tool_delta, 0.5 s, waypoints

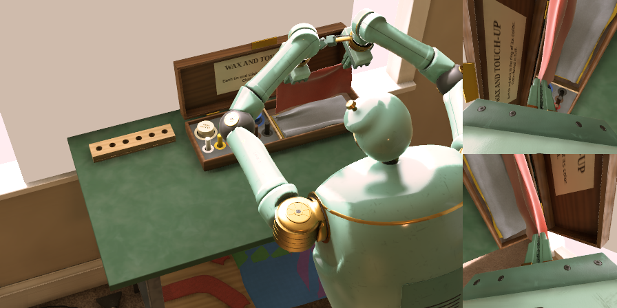R 317 1289 1621, -15 91 39, -31 -41 86, 2. L 139 1290 1557, -15 91 38, 30 41 -86, 2. Base. Camera 2272, -1 72 70, 100 2 0

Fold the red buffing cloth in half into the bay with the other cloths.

R500529528500500500498 L500470527501500500498 B500500500
